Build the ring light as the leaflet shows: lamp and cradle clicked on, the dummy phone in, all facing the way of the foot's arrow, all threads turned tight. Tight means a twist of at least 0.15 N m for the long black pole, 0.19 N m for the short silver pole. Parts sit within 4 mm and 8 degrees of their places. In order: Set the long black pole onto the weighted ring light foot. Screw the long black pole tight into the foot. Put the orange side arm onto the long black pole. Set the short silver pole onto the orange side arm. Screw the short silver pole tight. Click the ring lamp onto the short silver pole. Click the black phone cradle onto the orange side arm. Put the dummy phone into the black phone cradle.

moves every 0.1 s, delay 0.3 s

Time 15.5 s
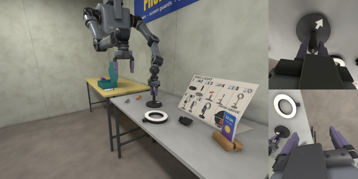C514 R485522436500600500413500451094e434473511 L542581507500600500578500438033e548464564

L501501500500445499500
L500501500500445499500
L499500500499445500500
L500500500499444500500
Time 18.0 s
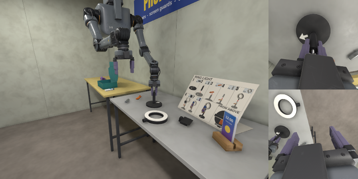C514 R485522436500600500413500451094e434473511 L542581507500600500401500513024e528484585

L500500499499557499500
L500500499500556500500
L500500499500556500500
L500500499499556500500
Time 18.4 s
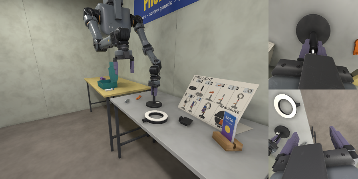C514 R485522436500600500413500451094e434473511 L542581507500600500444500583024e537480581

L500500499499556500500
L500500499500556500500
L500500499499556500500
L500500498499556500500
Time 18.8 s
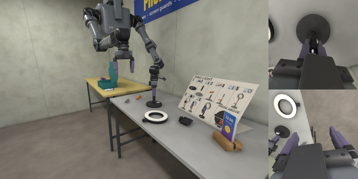C514 R485522436500600500413500451094e434473511 L542581507500600500527500596024e544474575

L500500498500556500500
L500500498499556500500e503492492
L500500498499556500500
L500500498500556500500
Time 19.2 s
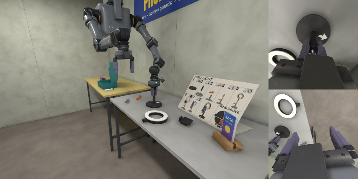C514 R485522436500600500413500451094e434473511 L542581507500600500591500542024e547469569

L500500498500556500500
L500500498500556500500
L500500498500552500500
L500500499500532500500
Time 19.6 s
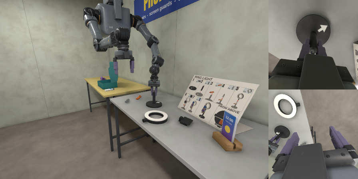C514 R485522436500600500413500451094e434473511 L542581507500600500591500459024e548465565

hold
hold
L499500499500500500510
L499500499500500500509
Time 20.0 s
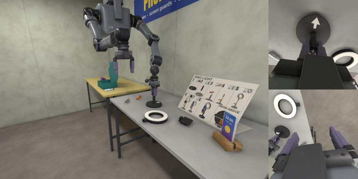C514 R485522436500600500413500451094e434473511 L542581507500600500543500410024e549461561

hold
hold
hold
hold
L501500500500496500500
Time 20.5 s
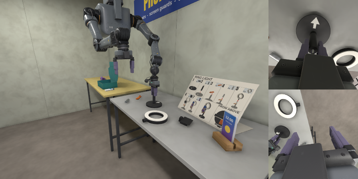C514 R485522436500600500413500451094e434473511 L542581507500600500542500409033e548461561

L500500500500476500500
L500500500500455500500
L500501501500446500500
L500501501500445500500
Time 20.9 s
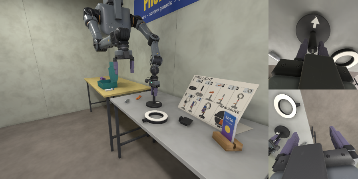C514 R485522436500600500413500451094e434473511 L542581506500600500549500413033e548461561

L500500500500445500500
L500500500500445500500e499513514
L501500500500445500500
L501501501500444500500
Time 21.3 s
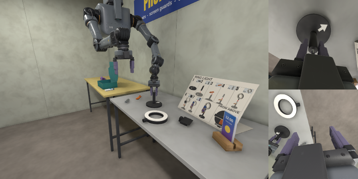C514 R485522436500600500413500451094e434473511 L542581507500600500597500476033e547465565

L500500499499444499500
L499500500500445499500
L500500500500445500500
L500500499500445500500
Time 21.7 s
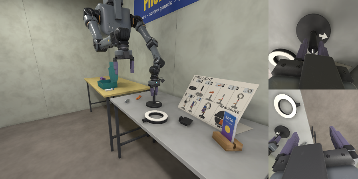C514 R485522436500600500413500451094e434473511 L542581507500600500581500559033e546470570

L500501501500445500500
L499501500500445500500
L499500500500445500500
L500500500500445500500e482513516
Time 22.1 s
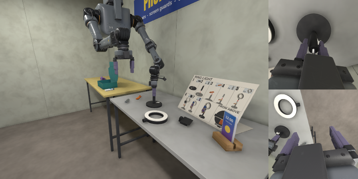C514 R485522436500600500413500451094e434473511 L542581507500600500509500600033e543475575

L500500500499445500500
L499501500500444499500
L500500499500445499500
L500500499500449500467
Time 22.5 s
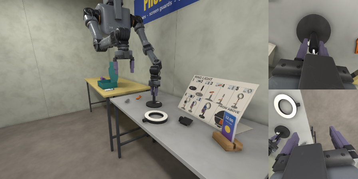C514 R485522436500600500413500451094e434473511 L542581507499600500430500571033e537481581

L500500501500469500500
L500500500500490499500
hold
hold
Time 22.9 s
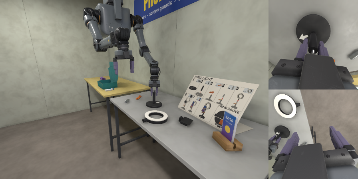C514 R485522436500600500413500451094e434473511 L542581507499600500400499501033e528484585

hold
L500500499500504500500
L500500499500524500500
L500500499499546500500
L500500499499555500500
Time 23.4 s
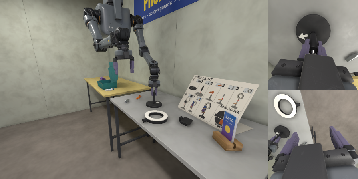C514 R485522436500600500413500451094e434473511 L542581507500600500400500497024e527485585

L500500499500556500500
L500500499500556499500
L500500499499556500500
L500500499500556500500
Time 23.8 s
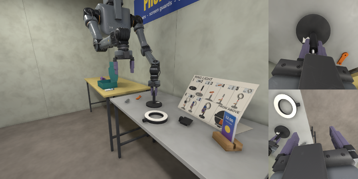C514 R485522436500600500413500451094e434473511 L542581507500600500415500552024e533483583

L500500499500556499500
L500500499499557500500
L500500499499557500500
L500500499500556500500
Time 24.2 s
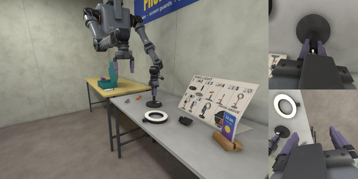C514 R485522436500600500413500451094e434473511 L542581507500600500484500599024e541477578

L500500499500556500500
L500500499499556500500
L500500499499556500500
L500500498500556500500
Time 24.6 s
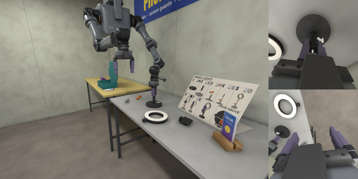C514 R485522436500600500413500451094e434473511 L542581507500600500565500576024e545472572

L500500498500556500500
L500500498499556500500
L500500499499556500500
L499500498500555500500
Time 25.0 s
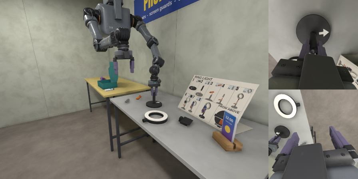C514 R485522436500600500413500451094e434473511 L542581507500600500600500500024e547467567

L499500498500551500500e499492493
L500500499500532500500
hold
hold
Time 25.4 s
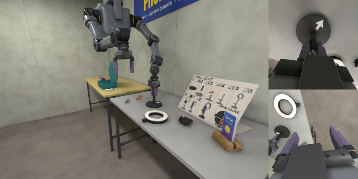C514 R485522436500600500413500451094e434473511 L542581507500600500565500424024e548462562

L499500499500500500500
L499500499500500500510
L499500499500500500509
hold
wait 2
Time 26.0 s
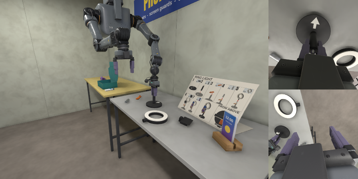C514 R485522436500600500413500451094e434473511 L542581507500600500541500409024e548461561

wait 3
L501500501500496500500
L501500500500476500500
L500500500500455500500
L499500501500446500500
